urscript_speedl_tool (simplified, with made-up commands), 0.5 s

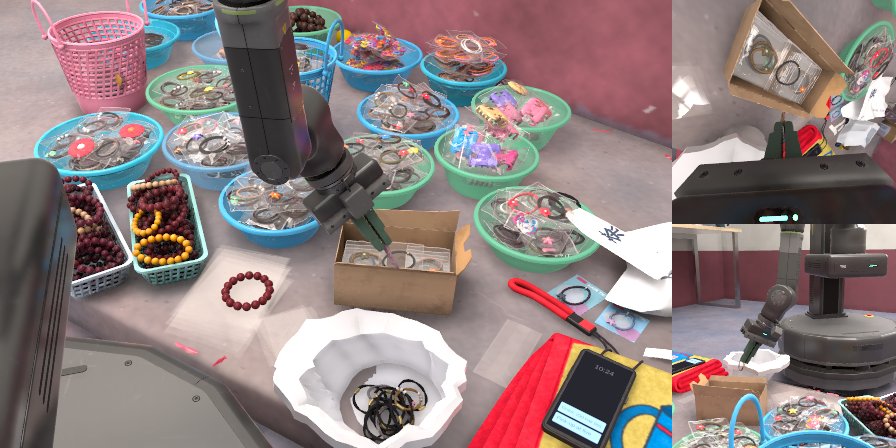R 63 574 716, 51 86 -1, 77 -45 45, 3. Camera 812, 0 61 80, 100 0 0

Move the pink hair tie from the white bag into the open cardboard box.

speedl(in_tool([0.135, 0.011, 0.102, -0.34, 0.10, -0.11]), a=5)
rq_move(255)
